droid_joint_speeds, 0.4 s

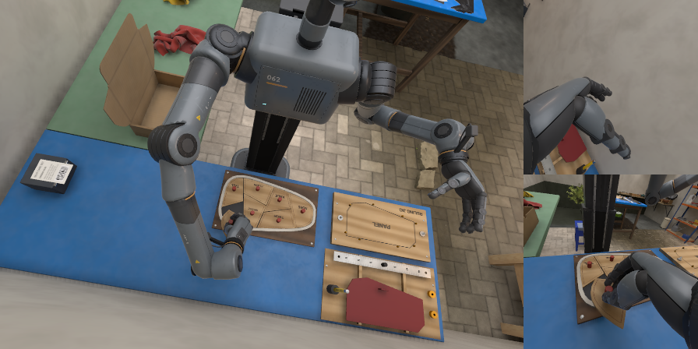R joints 86 29 -125 58 -29 86 66, 456 -107 104, -26 -36 -90, -81 59 1, 9, tips 17 34 124, 25 61 124, 6 59 125, -13 41 61. L joints -27 19 60 136 -102 52 -117, 394 427 460, 85 -52 -11, -52 -85 2, 96, tips 17 13 122, 29 -106 123, 6 -107 125, -18 -107 121. Torso joints 770. Base. Camera 625 -86 992, -39 6 -92, -16 98 13

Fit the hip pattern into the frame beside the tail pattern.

[0.15, -0.08, -0.03, 0.25, -0.33, 0.02, -0.31, 1.00, 0.000, 0.000, 0.000, 0.000, 0.000, 0.000, 0.000, 0.000, 0.000, 0.000, 0.000, 0.000, 0.00, 0.00, 0.00, 0.00, 0.00, 0.00, 0.00, 0.00, 0.000, 0.000, 0.000, 0.000, 0.000, 0.000, 0.000, 0.000, 0.000, 0.000, 0.000, 0.000, 0.000, 0.000, 0.000, 0.000]
